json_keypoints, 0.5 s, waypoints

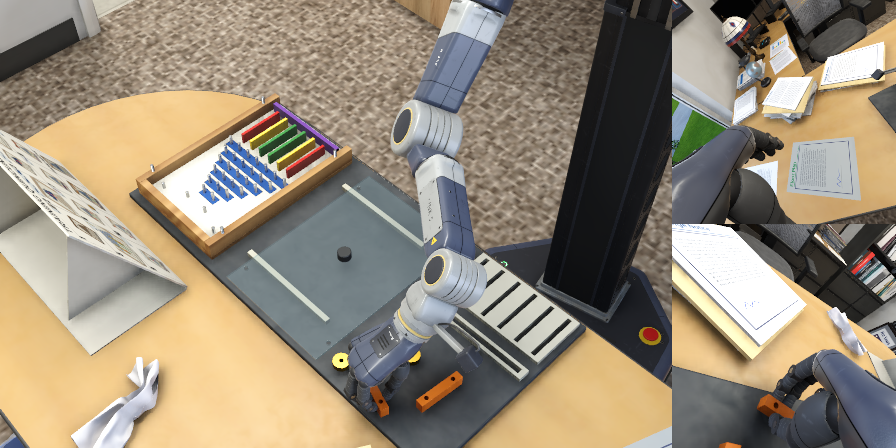R 633 -69 34, 3 -2 -100, 86 -51 3, 10, tips 15 34 124, 24 59 125, 6 59 125, -10 40 64, -21 40 58. L 371 335 413, 0 0 -100, -100 0 0, 96, tips 15 12 123, 21 -106 124, 4 -106 125, -13 -107 122, -28 -104 102. Base. Camera 1179 297 1189, -52 -40 -76, -58 82 -4
{"right": {"points": [629.3, -66.7, 153.4, 619.9, -61.1, 33.0, 645.7, -76.5, 34.0], "thumb": [15.1, 34.2, 123.9], "index": [23.6, 59.3, 124.9], "middle": [6.1, 59.2, 125.1], "ring": [-9.6, 40.2, 64.0], "little": [-21.3, 39.7, 57.9]}, "left": {"points": [371.2, 335.2, 532.9, 312.8, 334.8, 413.1, 428.8, 334.9, 412.7], "thumb": [15.0, 12.0, 123.1], "index": [21.1, -105.6, 124.2], "middle": [4.0, -106.2, 125.3], "ring": [-12.5, -106.9, 121.5], "little": [-28.1, -104.4, 102.2]}, "base": [0.0, 0.0, 0.000]}

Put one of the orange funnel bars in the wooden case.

{"right": {"points": [628.2, -66.8, 184.4, 623.4, -64.0, 64.1, 640.6, -74.2, 64.8], "thumb": [16.2, 47.5, 119.8], "index": [22.8, 53.8, 123.5], "middle": [5.9, 53.4, 122.6], "ring": [-9.5, 40.2, 59.6], "little": [-20.5, 40.3, 54.4]}, "left": {"points": [371.3, 335.2, 532.9, 313.0, 334.9, 413.0, 429.0, 335.0, 412.7]}, "base": [0.2, 0.2, 0.001]}
